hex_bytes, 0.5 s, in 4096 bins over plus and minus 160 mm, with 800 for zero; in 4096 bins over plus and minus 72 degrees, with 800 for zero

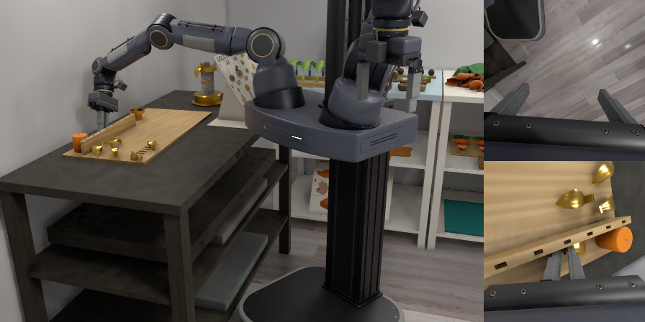R -500 533 1751, -1 86 -50, -40 -47 -79, 11. L 269 253 982, 0 100 0, 54 0 -84, 110. Base. Camera 581, -1 35 94, 100 3 0

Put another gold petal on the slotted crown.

7E980085C800800800E6C800800800800800800000800800800
